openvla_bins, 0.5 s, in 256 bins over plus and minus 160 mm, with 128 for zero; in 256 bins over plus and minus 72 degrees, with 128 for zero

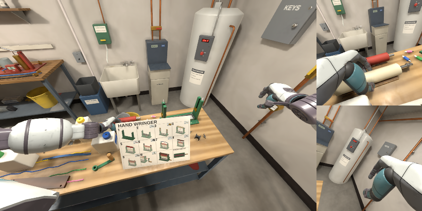R 556 -26 567, 19 35 92, 36 -90 26, 23, tips 22 28 153, 22 89 155, 9 54 92. L -293 179 811, 38 60 71, 21 69 -70, 39, tips 22 -31 152, 33 -89 154, 9 -91 154. Base. Camera 728, 0 -72 -69

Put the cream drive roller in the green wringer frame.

128 128 128 128 128 128 51 128 128 128 128 128 128 128 128 128 129 114 115 128 128 128 51 128 127 128 128 128 128 129 129 128 128 128 128
